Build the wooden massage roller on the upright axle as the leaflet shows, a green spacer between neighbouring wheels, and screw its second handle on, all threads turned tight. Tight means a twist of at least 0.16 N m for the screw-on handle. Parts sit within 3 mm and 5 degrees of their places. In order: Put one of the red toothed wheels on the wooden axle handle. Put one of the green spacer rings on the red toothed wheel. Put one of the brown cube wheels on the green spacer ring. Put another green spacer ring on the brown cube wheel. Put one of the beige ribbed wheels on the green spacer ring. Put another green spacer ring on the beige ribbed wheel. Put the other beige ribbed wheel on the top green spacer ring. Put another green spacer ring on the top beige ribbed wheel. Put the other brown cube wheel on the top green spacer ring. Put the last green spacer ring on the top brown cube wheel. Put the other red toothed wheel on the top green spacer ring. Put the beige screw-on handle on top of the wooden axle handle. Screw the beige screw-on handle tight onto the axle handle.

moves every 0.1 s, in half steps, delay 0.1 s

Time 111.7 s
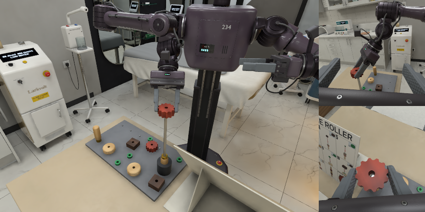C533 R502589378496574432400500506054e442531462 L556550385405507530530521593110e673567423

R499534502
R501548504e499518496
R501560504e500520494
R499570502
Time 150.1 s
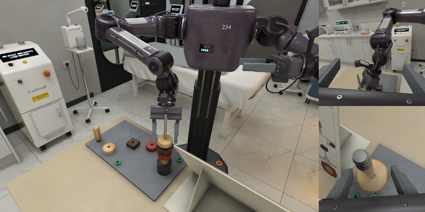C533 R502622377496582443400500506066e445539456 L556550385405507530530521593110e673567423

R503490563
R507500577500498500500e484500529
R515526573502494501500e492508523
R522552560502492499500
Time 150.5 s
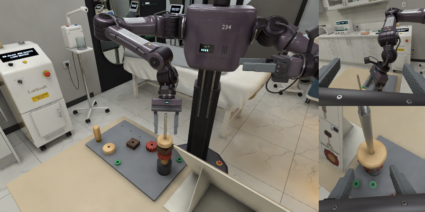C533 R503621390497581442400500504055e441539462 L556550385405507530530521593110e673567423

R530570533502490499500
R534578505502490501500
R537578486502490501500
R543572475502490501500e535532443
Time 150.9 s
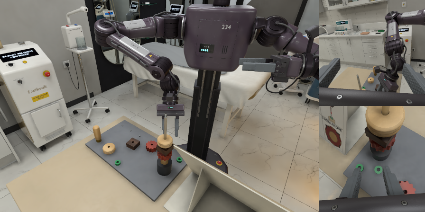C533 R509636397501582443400500497038e442546461 L556550385405507530530521593110e673567422

R539560472502492501500
R530548475501494498500
R519536483501496498500
R509524490 L498498506
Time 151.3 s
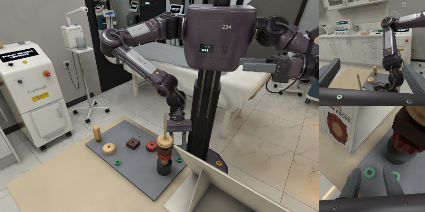C533 R518650391505583445400500491038e449553450 L556551385405507530530521593110e673567423

R503512497498498499500
hold
R499498502500500500500
hold
